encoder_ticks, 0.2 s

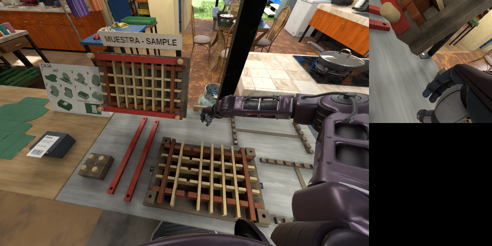R joints 92 52 -115 104 55 -40 55, 533 -169 108, -3 3 -100, 95 30 -2, 19, tips 13 24 105, 20 55 106, 5 55 105, -8 34 55, -18 32 50. Torso joints 705. Base. Camera 127 -12 602, 64 -8 -76, -12 -99 0
3099,2634,737,3234,2678,1594,2677,19,13,24,105,20,55,106,5,55,105,-8,34,55,-18,32,50,705,0,0,2048

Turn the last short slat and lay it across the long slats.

3090,2592,744,3114,2698,1586,2706,19,13,23,105,20,55,106,5,55,105,-8,34,55,-18,33,50,706,0,0,2048
